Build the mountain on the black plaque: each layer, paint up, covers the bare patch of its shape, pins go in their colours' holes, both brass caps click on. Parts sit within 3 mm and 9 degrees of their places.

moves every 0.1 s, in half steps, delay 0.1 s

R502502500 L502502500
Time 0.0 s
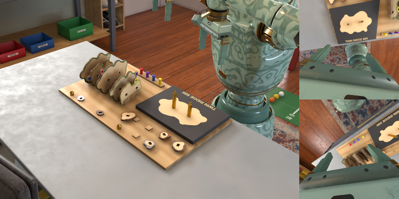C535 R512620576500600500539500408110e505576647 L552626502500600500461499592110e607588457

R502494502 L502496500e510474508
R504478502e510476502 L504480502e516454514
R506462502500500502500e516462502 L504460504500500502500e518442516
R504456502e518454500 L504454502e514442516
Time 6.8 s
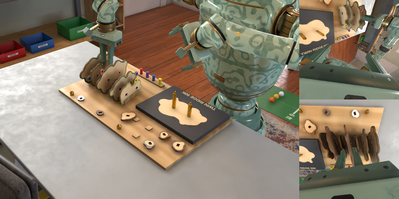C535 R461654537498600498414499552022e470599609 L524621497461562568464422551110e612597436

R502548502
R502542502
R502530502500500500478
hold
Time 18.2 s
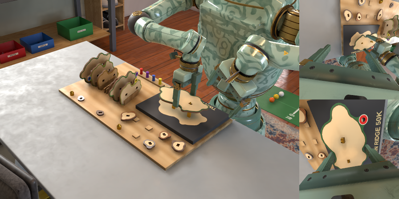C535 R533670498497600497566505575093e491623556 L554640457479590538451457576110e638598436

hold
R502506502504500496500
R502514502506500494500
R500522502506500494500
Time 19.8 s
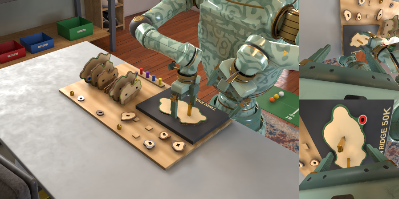C535 R533678498500600501566499575103e492626557 L554640457479590538451457576110e638598436

R484400510500492500460 L498500504
R458412527500476500460 L490496514502500502500
R427442547500460500460 L478488532504500502500
R403468563500448500460 L455476557508500504500
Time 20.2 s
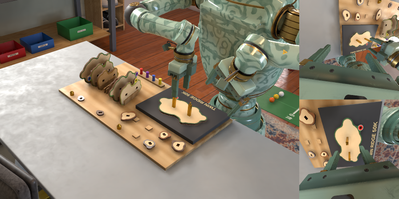C535 R527661502500600500557500582063e488616559 L553640458478589539451455575110e637597436

R393484569500442502464 L437464581510500506500
R389490571500440502500 L431460593512500508500
R389490573500440500500 L429460595514498508500
R389490573500438500500 L427458595514498508500e424466507
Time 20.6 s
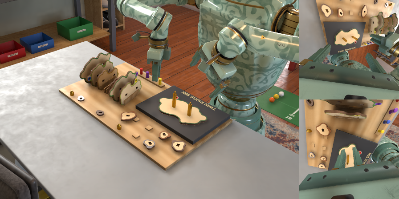C535 R502657518500600499513501599022e474606584 L538631477474585546453447571110e622594435

R389492571502438502500 L427458595514498508500e420464513
R389494571502438502500 L429458595514498508500e420470517
R389494571500438502500 L433460589514498508500e424480519
R389494573500438502500 L449470567510500506500
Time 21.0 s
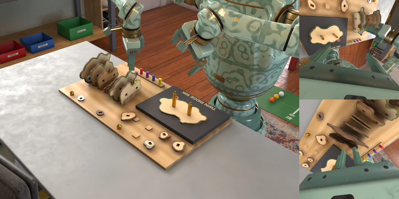C535 R481655531499600500474500597022e470602600 L525623495470580553455440566110e609589437

R389494573500438502500 L467480544506500504500
R391494571500438502500 L484492522
R391496569500438502500
R399502565500442502500 L500500500
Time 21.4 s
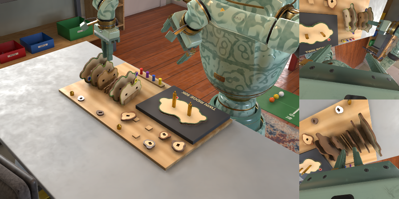C535 R455653548500600498431501572022e471598619 L518619503468577555456436563110e600587440

R413512557500450502500
R445520537500468502500 L502502500
R476524518500484502500
R492518504
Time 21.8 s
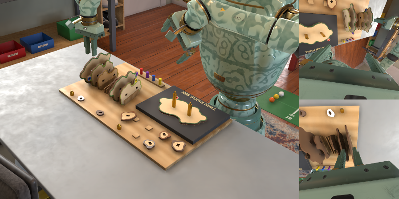C535 R442657556500600498415501553022e472599623 L518619503468577555456436563110e600587440

R498508500
hold
hold
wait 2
R504502498
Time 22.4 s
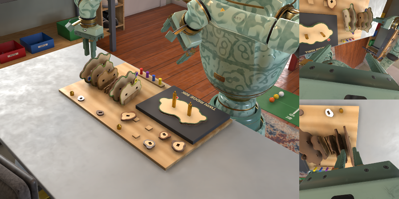C535 R442657556499600498415500552022e472599623 L518619503468577555456436563110e600587440

hold
hold
hold
R500508502
R500518502
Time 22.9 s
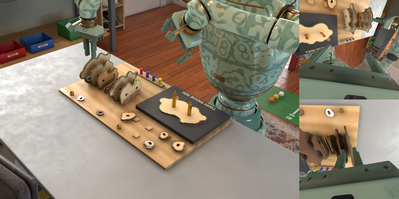C535 R442657556499600498415500552022e472599623 L518619503468577555456436563110e600587440

R500532502
R502540500
R502534500
R502524500498500502478
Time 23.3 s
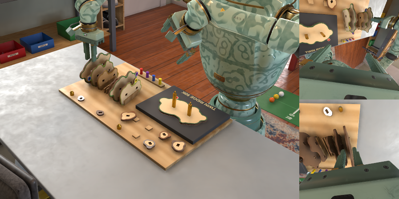C535 R442664556499600498415500552022e472602622 L518619503468577555456436563110e600587440

hold
R502506502500500500500
hold
R502500502
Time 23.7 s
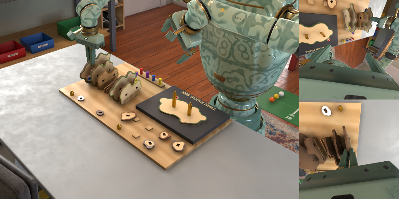C535 R442666556498600497415500552005e472603623 L518619503468577555456436563110e600587440

R502482502
R500456500
R500420500
R504396498
